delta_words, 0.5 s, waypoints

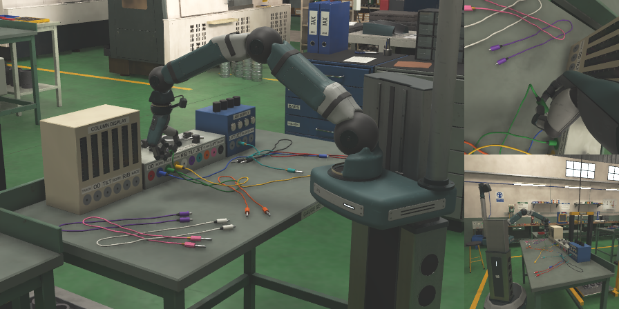R -179 623 2109, 50 81 30, -72 58 -37, 1, tips 17 35 105, 19 57 107, 6 45 62. Base. Camera 767, 0 28 96, 100 0 0

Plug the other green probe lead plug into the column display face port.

R left 55 down 65 away 21 tipaway 7 ccw 35 tipleft 5 close 1t503518490i504483488m500500501
